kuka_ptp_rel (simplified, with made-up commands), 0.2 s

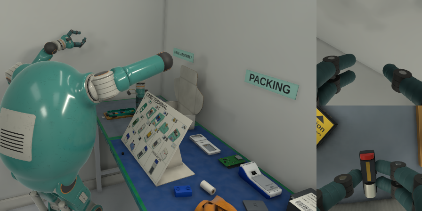R joints 112 58 -105 96 103 -65 19, 511 -179 79, 0 0 -100, 80 60 0, 14, tips 0 -16 145, 12 14 147, -12 15 146. L joints 48 54 9 129 -154 54 72, 567 279 491, 95 -19 23, -7 61 79, 33, tips 0 26 146, 12 -24 147, -12 -25 147. Torso joints 450. Base. Camera -792 -803 659, 87 34 -35, 37 -93 4

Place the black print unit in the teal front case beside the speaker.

R: PTP_REL {A1 1.23, A2 -2.60, A3 -1.02, A4 -2.59, A5 1.80, A6 0.19, A7 7.85}
R: GRIP(0.4)
L: PTP_REL {A1 0.12, A2 0.10, A3 0.09, A4 0.08, A5 0.08, A6 0.11, A7 0.04}
L: GRIP(32.9)
